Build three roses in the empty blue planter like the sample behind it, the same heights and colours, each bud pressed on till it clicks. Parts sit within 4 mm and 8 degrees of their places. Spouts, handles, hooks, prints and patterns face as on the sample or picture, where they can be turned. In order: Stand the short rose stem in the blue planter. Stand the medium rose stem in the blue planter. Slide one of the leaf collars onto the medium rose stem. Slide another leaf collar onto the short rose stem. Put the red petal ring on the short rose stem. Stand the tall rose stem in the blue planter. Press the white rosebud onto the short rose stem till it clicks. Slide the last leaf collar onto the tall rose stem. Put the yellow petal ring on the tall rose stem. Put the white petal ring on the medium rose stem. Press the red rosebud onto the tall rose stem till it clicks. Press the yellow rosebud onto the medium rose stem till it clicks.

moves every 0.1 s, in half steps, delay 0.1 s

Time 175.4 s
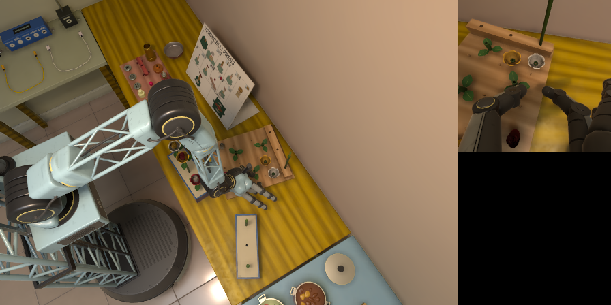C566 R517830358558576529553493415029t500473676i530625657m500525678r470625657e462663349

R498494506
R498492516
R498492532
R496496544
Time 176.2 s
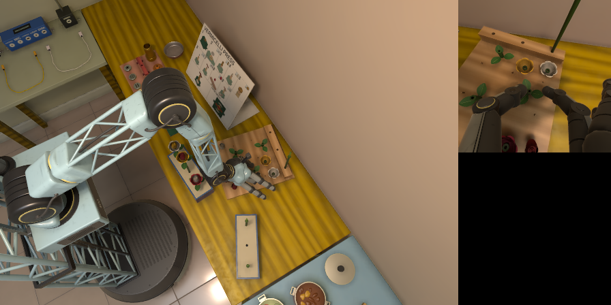C566 R516829370558576530553493415029t500473676i530625657m500525678r470625657e458662357

R500504508e498504508
Re500500502
hold
hold
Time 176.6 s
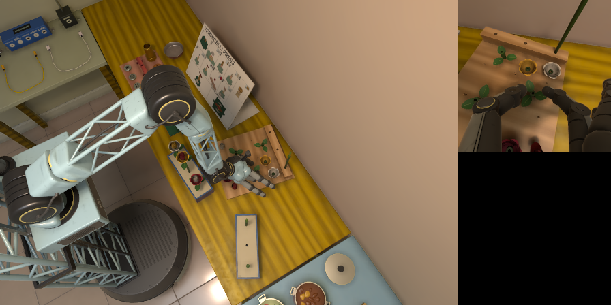C566 R515829371558576529553493415029t500473676i530625657m500525678r470625657e458663359

hold
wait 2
R500510500t500504500m500497501
R500524500t500505500m500496501
R500536500t500502500m500499500
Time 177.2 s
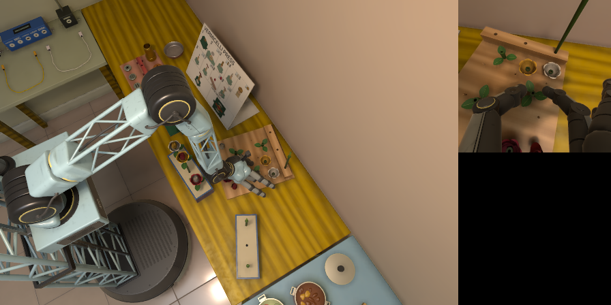C566 R515831371558576529553493415026t500474676i530625657m500524678r470625657e459665360

R500540500t500505499i500498502m500494498r500498502
R498534498t500501500i500500501m500498500r500500501
R500522500t500502500m500499500
R500512500t500504500m500497501
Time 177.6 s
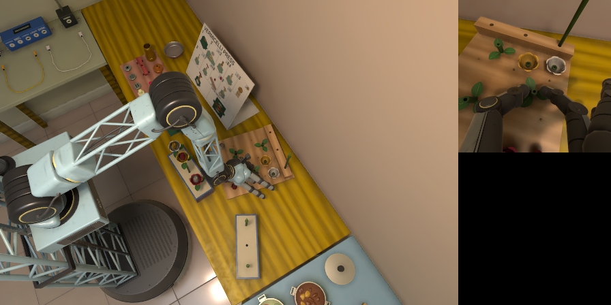C566 R515838371558576529553493415019t500478676i530625657m500520678r470625657e461672360

Rt500505500m500495500
Rt500505500i500501499m500495500r500501499
Rt500505500m500494500
Rt500505500m500495500
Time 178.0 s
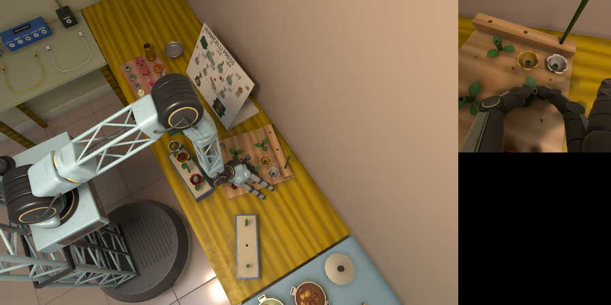C566 R516839371558576529553493415011t500482676i530623658m500516678r470623658e461673360

Rt500503499i500501499m500495498r500501499
R498492500t500506497i500498502m500489495r500498502
R498482500t500510495i500494505m500483492r500494505
R498468500t500511495i500491507r500491507
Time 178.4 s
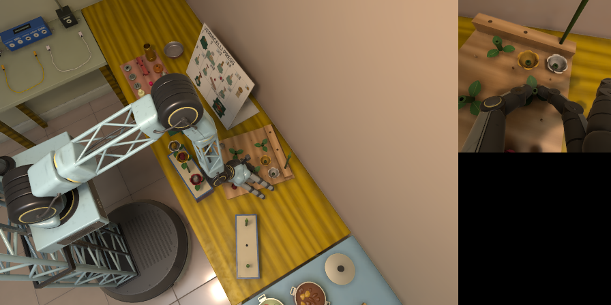C566 R515838371558576529553493415007t500483676i530622660m500514678r470622660e461671360

R496456498t500512495i500491507m500483493r500491507
R490452496498502500500i500494504r500494504e478452502
R484454494498504502500i500498502r500498502e474454508
R486466496500504502500
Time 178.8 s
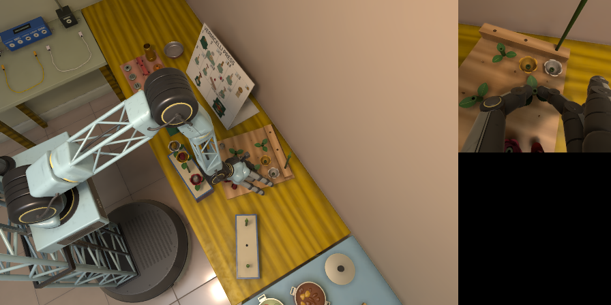C566 R514831371558576529552492415006t500484676i530609670m500514678r470609670e458664359

R492478494
R498490496500502500500i500499501r500499501
Ri500496502r500496502
hold
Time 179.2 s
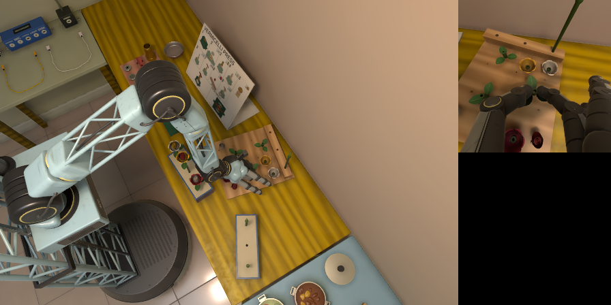C566 R512825370558577527550493414006t500484676i530608670m500514678r470608670e455658360

hold
R498492494500502500500i500496502r500496502
R494480490500506502500i500495503r500495503
R488464484500514504500
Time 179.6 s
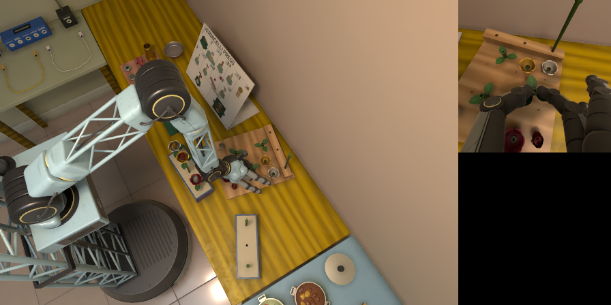C566 R512825369558577527550493414006t500484676i530603672m500514678r470603672e455658360

R486450476500520504500
R482436462498526504500
R482428450498532504500e446428508
R484426440498536504500
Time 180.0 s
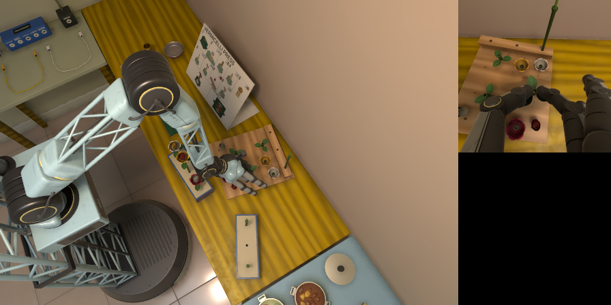C566 R509813362559579517535494407006t500484676i530599675m500514678r470599675e446643359

R488430434498538502500
R492432428498538502500
R492436424498536500500
R496440420498536498500
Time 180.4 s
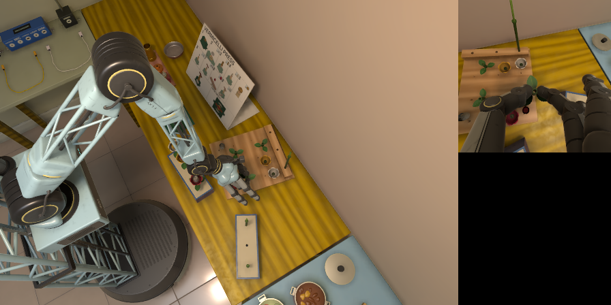C566 R506800350560580502512494401006t500484676i530599675m500514678r470599675e438633359

R498448418496538498500
R504454416496538498500e464478520
R506460412498536496500e474488520
R512474412498534494500e490500514
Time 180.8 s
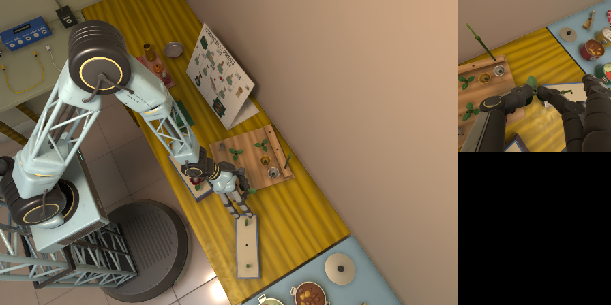C566 R505789332560579486485493401006t500484676i530599675m500514678r470599675e430625359

R516488418496528494500e508512508
R520508438496518496500e524522504
R520524456498510498500e534530500
R518528476e530530500
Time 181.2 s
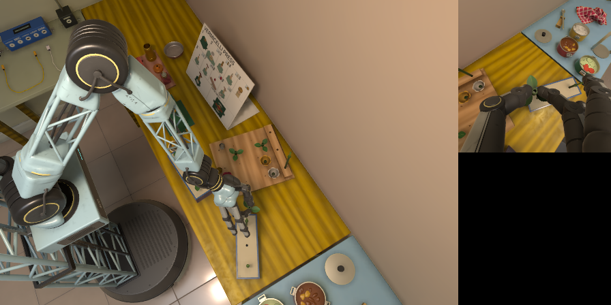C566 R508786316558577473466493406006t500484676i530599675m500514678r470599675e431626359

R512520490e520520500
R504510496e510510502
Re502504502
hold
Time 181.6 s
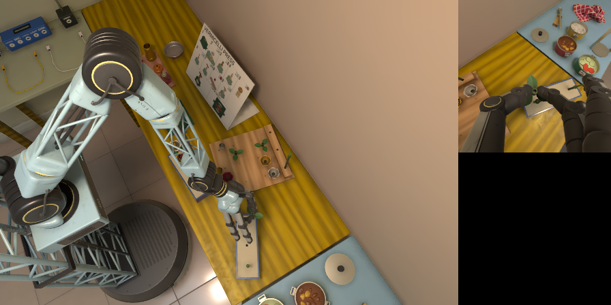C566 R511790312558576472465493407006t500484676i530599675m500514678r470599675e436630358

R500500500500502500500
hold
hold
hold
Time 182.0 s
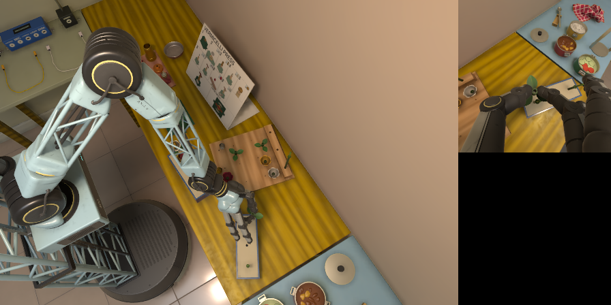C566 R511790312558576472464493407006t500484676i530599675m500514678r470599675e435631359

R498498500500498500500
R494498498500496500500
R490500494500494500500
R488502492500494500500
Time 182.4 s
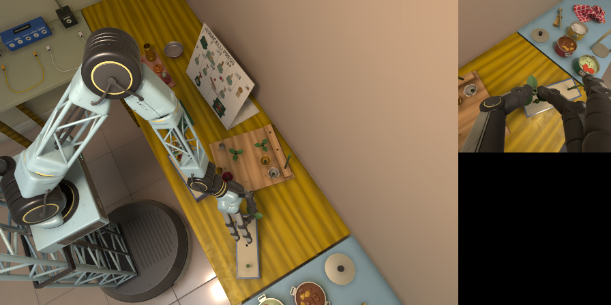C566 R510790312558576473466492406006t500484676i530599675m500514678r470599675e436630357

R488502494502492500500
R488500496502492500500
R490500494500492500500
R490502494500492500500
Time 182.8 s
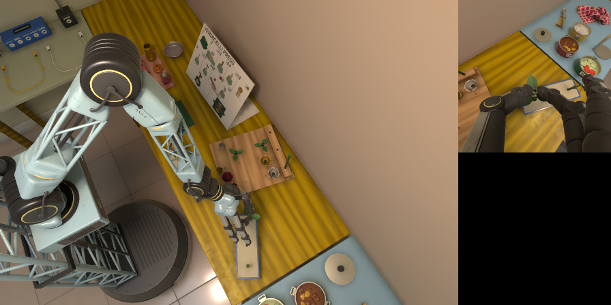C566 R508790311560576476471493405006t500484676i530599675m500514678r470599675e437629353

R490504496502492500500
R490506496502492500500
R492508496
R494510498500496500500
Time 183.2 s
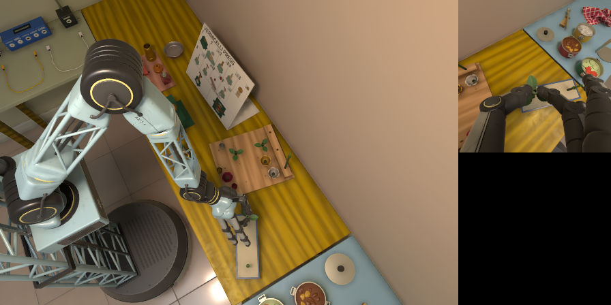C566 R506791310561577480476494403006t500484676i530599675m500514678r470599675e438628348

R498510498
R500508498
R500508500
R498508500
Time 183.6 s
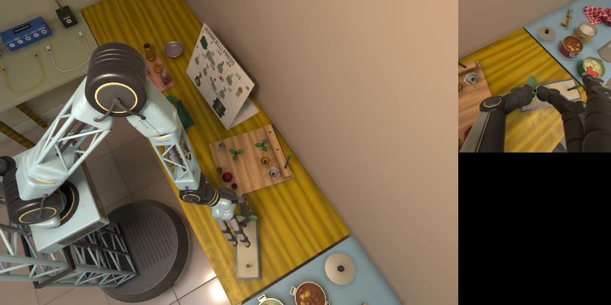C566 R505793310561577481477494403006t500484676i530599675m500514678r470599675e440630347

R500508500
R500508500
R500510500
R500512500
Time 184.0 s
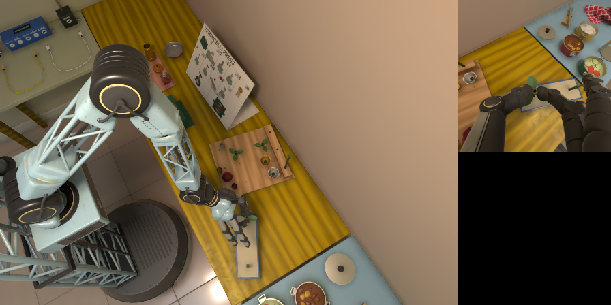C566 R505795310561577481477494403006t500484676i530599675m500514678r470599675e442631347

R500512500
R500512500
R500510500
R500510500
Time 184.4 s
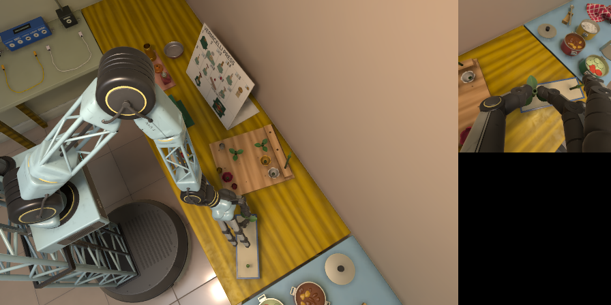C566 R505798310561577481477493403006t500484676i530599675m500514678r470599675e444634348

R500512500
R500512500
R500512500
R498512500
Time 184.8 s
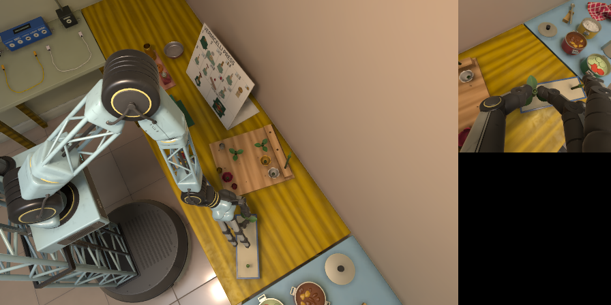C566 R506800310561577481477493403006t500484676i530599675m500514678r470599675e445635348

R498512500
R500510500
R500510498
R500510498
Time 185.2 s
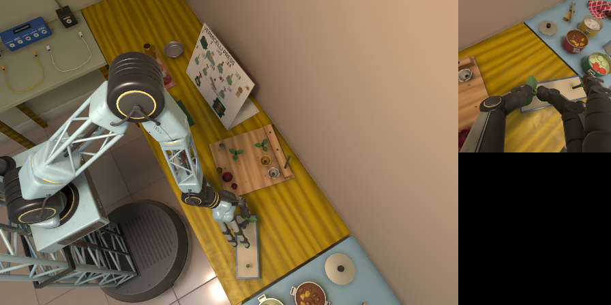C566 R505803310561577481477493403006t500484676i530599675m500514678r470599675e447638348

R500510500
R500508502
R500506500
R500504500
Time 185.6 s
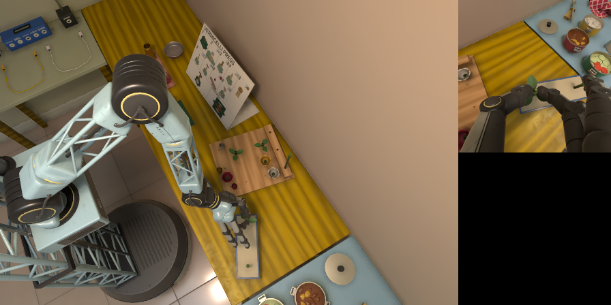C566 R505805310561577481477493403006t500484676i530599675m500514678r470599675e448640348

R500504500
R498504500
R498504500
R500500500
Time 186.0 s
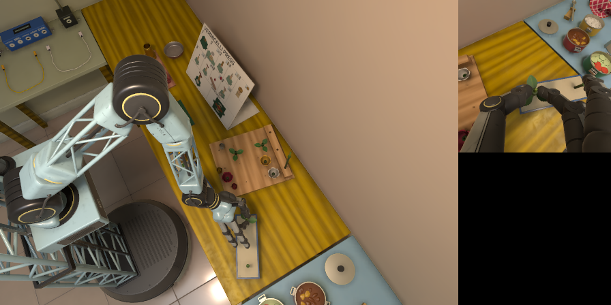C566 R505805310562576481477494403006t500484675i530599675m500514678r470599675e449640348

hold
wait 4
R498500500t500507497m500489496
R498498500t500502499m500497499
R500498500t500499500m500501500
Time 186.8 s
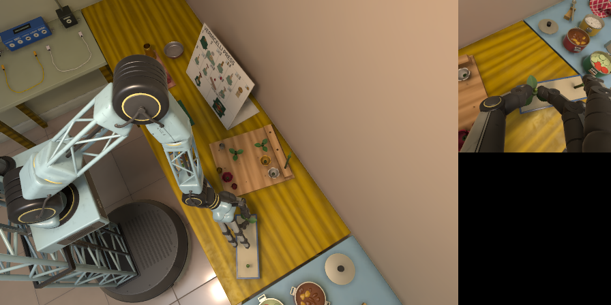C566 R505805310561577481477493403007t500484676i530599675m500514678r470599675e449640348

Rm500499500
R500492500m500499500
R496482502m500500499
R492466504t500497500m500503499
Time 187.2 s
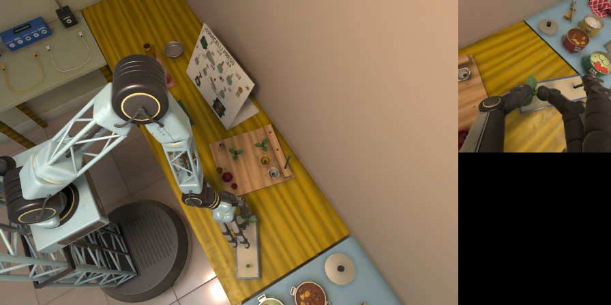C566 R505804310561577481477493403010t500483676i530599675m500516678r470599675e448639348

R492456512t500492500i500508495m500507499r500508495
R500458542t500489500i500514491m500510500r500514491
R508472572t500492500i500519487m500507500r500519487
R518490596500498500500i500515489r500515489e460498574
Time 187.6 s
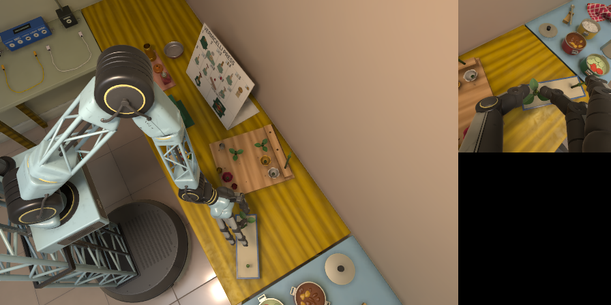C566 R504796313561577481478494403022t500476676i530606671m500522678r470606671e441632350

R522504606500494500500i500511491m500501500r500511491e466512582
R524512606500494500500i500506495r500506495e470522582
R522518604498494500500i500504497r500504497e474528578
R522522604498494500500i500502498r500502498e474534576
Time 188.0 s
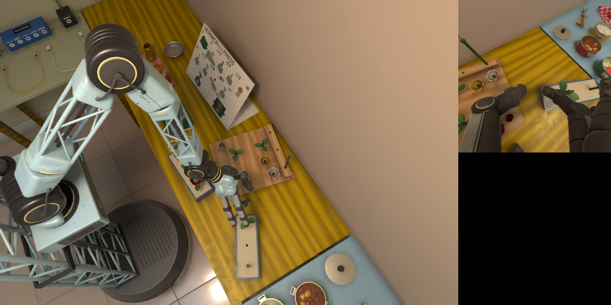C566 R508796335562577483480494402030t500472676i530622659m500525678r470622659e434633366

R524524604500494500500e474538574
R524526604500494500500
R524528602500494500500i500503497
R524532600500494500500i500503497r500503497
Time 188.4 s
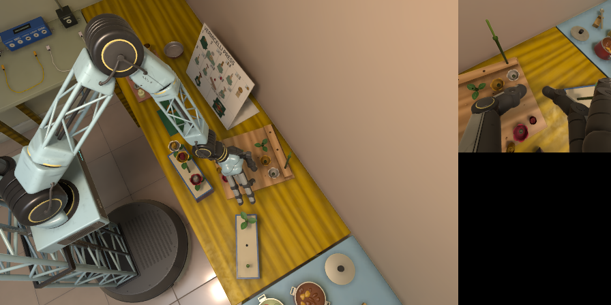C566 R514801357562577485484493401030t500472676i530620661m500525678r470620661e428641382

R524534600500494498500i500503497r500503497
R524536598500492498500r500503497
R522540598500492498500i500503497r500506494
R524544594500494500500i500506494r500507494
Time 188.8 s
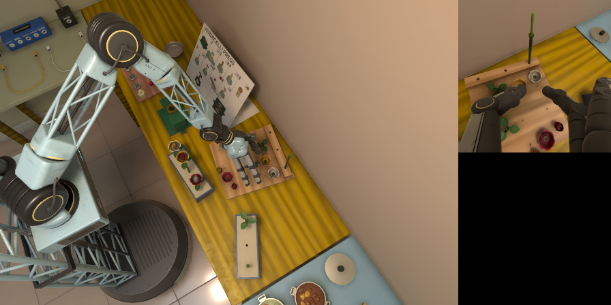C566 R519809381563577488490493401030t500472676i530618663m500525678r470618663e421656400

R522548594500494500500i500507494
R520550586500494498500r500504497
R516554572i500505496r500503497
R512552552500496500500i500503497
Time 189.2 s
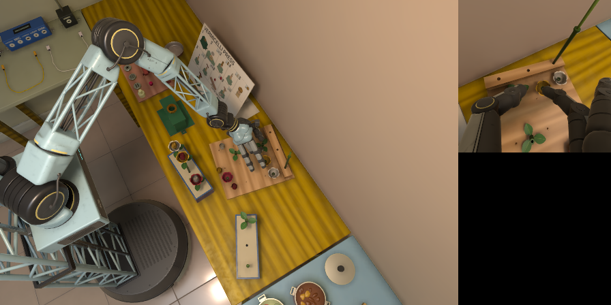C566 R524820400564576490493492401030t500472676i530623659m500525678r470623659e414674413

R510546536
R506534518
R502524508
hold
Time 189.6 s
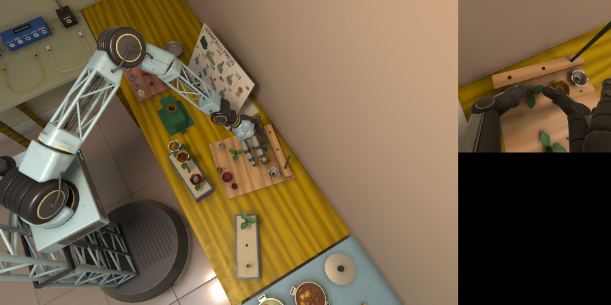C566 R526829407564577491495492400030t500472676i530625657m500525678r470625657e413684416

R500504500
hold
hold
hold
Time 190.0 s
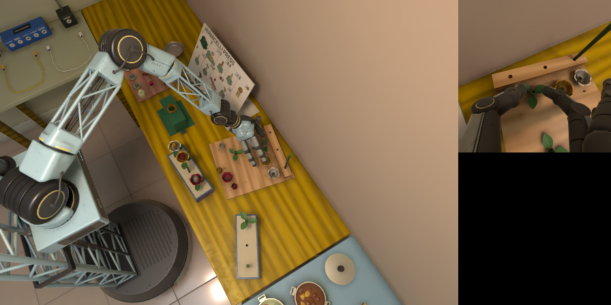C566 R526830407564576491495492400030t500472676i530625657m500525678r470625657e413684416

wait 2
R502510498t500503500m500498500e502512502
R504522496t500505500m500496500
R504534498500500498500
R504536500t500501500m500499500
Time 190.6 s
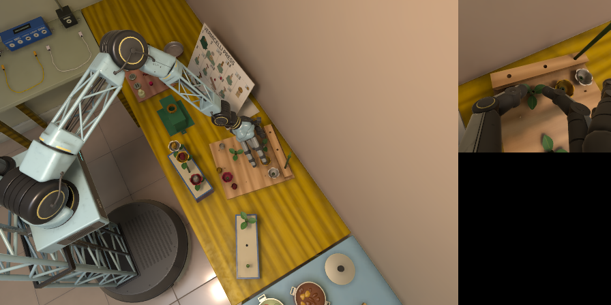C566 R526832407564577491495492400026t500474676i530625657m500524678r470625657e414686416

R500532498t500505498i500497503m500494498r500497503
R498522500t500503500i500500501m500498500r500500501
R498512500t500504500m500497501
R500506500t500503501i500501499r500501499
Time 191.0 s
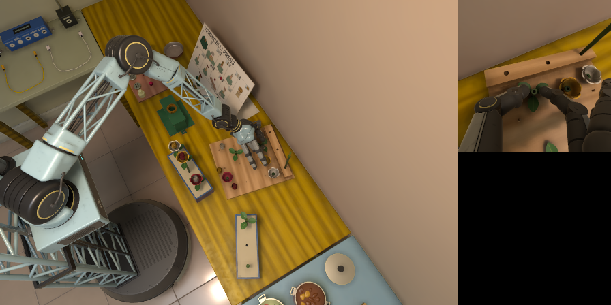C566 R527838407564576491495493400017t500478675i530624658m500519677r470624658e415692417

Rt500504501m500496501
Rt500504500m500495500
Rt500505500m500495500
Rt500505500m500494500
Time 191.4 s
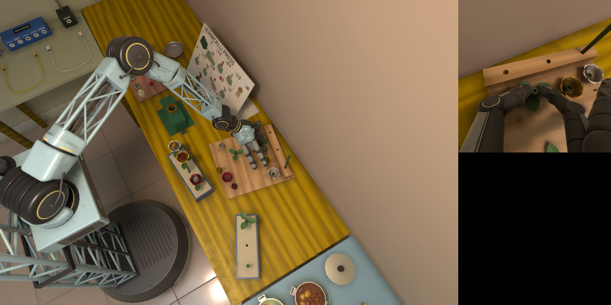C566 R527839407564576491495493400010t500483676i530623658m500516678r470623658e416692417

R500492500t500504498i500501499m500494497r500500499
R500482498t500507497i500497502m500487494r500497503
R500466498t500511495i500493506m500482491r500493505
R500456496i500491507r500492506
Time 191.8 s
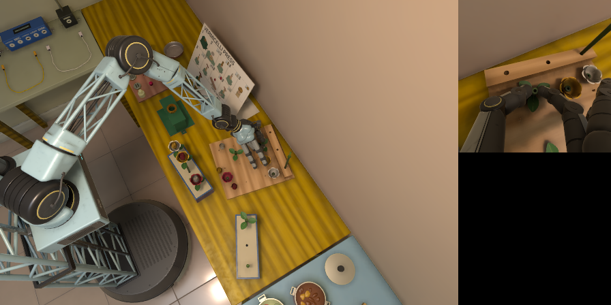C566 R527837407564576491495493400007t500484676i530619662m500514678r470620661e415689416

R498452492t500512495i500493505m500483493r500492506
R496456484500502502500i500494504r500492505
R498466484i500494504r500492505
R498478488500502500500i500493504r500492505
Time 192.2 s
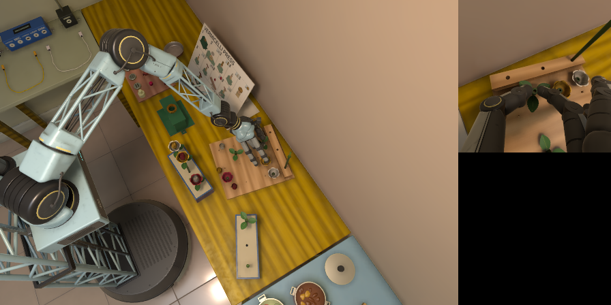C566 R526828405564576491494493400006t500484676i530611668m500514678r470611668e415681415

R498492494i500494504r500492505
Ri500495503r500493504
R500500498
hold
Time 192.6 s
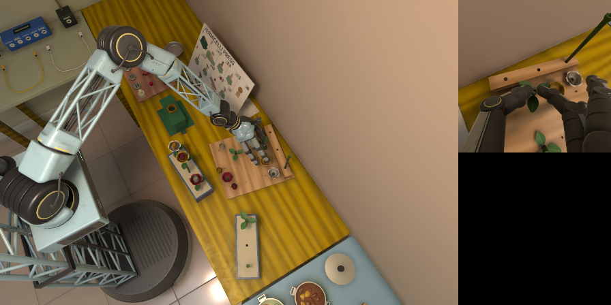C566 R526825403564576490493493400006t500484676i530604673m500514678r470601674e415679414

Ri500498501r500498501
hold
R500494498
R498486492500502502500
R496474478502504502500
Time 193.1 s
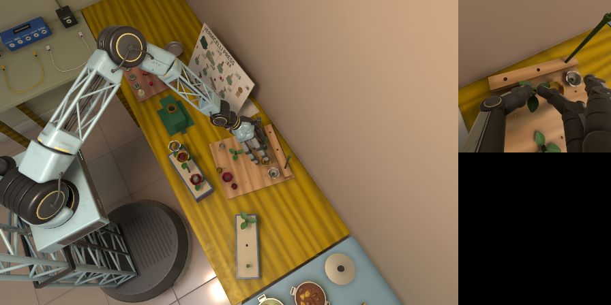C566 R526825403564576490493493400006t500484676i530601674m500514678r470598675e415678414

R494462462502506502500
R492452442500512502500
R488442428500518504500
R484440418502522504500
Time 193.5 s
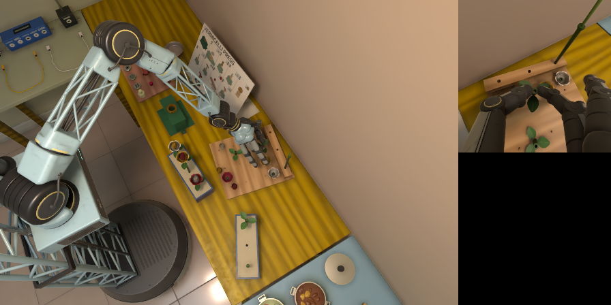C566 R525818395563577488488493401006t500484676i530601674m500514678r470598675e415670411

R486442408502524504500
R486448402500526504500
R484450404500526504500
R482454404500526504500
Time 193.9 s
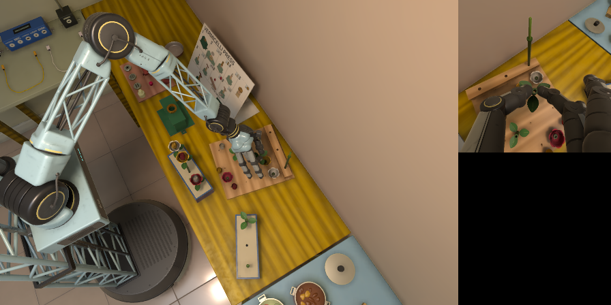C566 R521806376557579479472494404006t500484676i530601674m500514678r470598675e412660407

R486456398500526502500
R484460398498526502500
R484462400498526502500e494496502
R482464398498526502500e500496498
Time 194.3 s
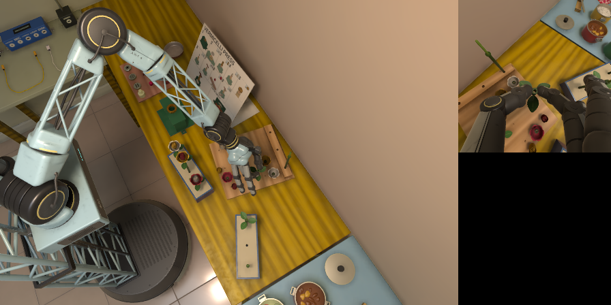C566 R517795353550580468453494412006t500484676i530601674m500514678r470598675e410654406

R484468394498526500500e504502498
R484472396498526500500e508508500
R482474396496524500500e514510498
R484478394496524500500e520514496
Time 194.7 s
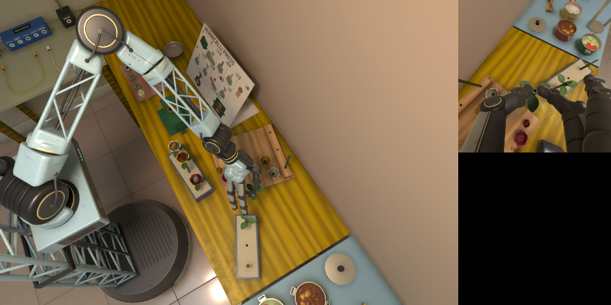C566 R513789334544580460439494421006t500484676i530601674m500514678r470598675e412653404

R482484392498526500500e524518496
R482488394496526498500e530520492
R482492392496524498500e536522488
R482502392496524498500e544528484
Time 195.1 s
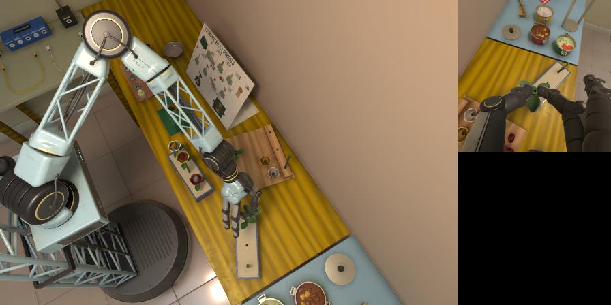C566 R510785311537579451426493433006t500484676i530601674m500514678r470598675e418655401

R482510392494524498500e552532478
R484524402494520498500e558528468
R486540416496516498500e564524456
R488550434498510498500e560520454
